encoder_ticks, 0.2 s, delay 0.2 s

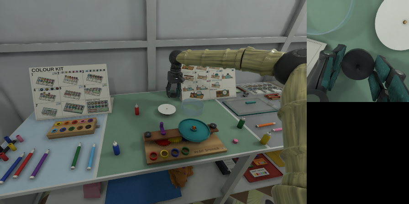R joints 120 41 56 83 -67 -80 35, 854 -309 882, 1 0 -100, 4 100 0, 51. Torso joints 436. Base. Camera 138 -20 1306, 82 -18 -54, -21 -98 0
3416,2519,2690,2995,1290,1133,2452,51,436,0,0,2048

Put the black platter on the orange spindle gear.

3491,2609,2675,3178,1277,1123,2540,42,436,0,0,2048
